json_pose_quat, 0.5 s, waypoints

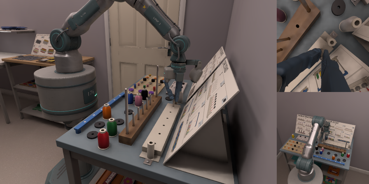R 663 -68 69, -1 0 -100, 94 34 -1, 6. Base. Camera 716 -834 395, -27 89 -37, 95 30 1
{"arm": {"position": [0.663, -0.068, 0.069], "rotation": [0.004, -0.574, -0.819, 0.001], "gripper": 0.006}, "base": [0.000, 0.000, 0.000]}

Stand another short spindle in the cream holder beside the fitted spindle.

{"arm": {"position": [0.665, -0.067, 0.078], "rotation": [-0.003, -0.574, -0.819, 0.000], "gripper": 0.018}}
